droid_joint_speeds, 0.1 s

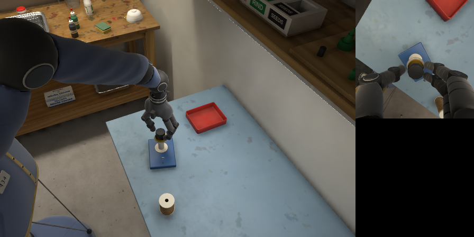R joints 145 -6 -140 105 -24 41 -122, 691 134 134, 0 1 -100, 79 -61 -1, 44, tips 0 -34 177, 15 32 178, -15 33 178. Torso joints 555. Base. Camera 612 -594 1017, 14 66 -74, 98 -20 1

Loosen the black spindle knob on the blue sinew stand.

[-0.20, 0.19, 0.31, -0.04, -0.52, -0.08, 1.76, 0.71, 0.000, 0.000, 0.000, 0.000, 0.000, 0.000, 0.000, 0.000, 0.000, -0.001, 0.000, 0.000, 0.00]
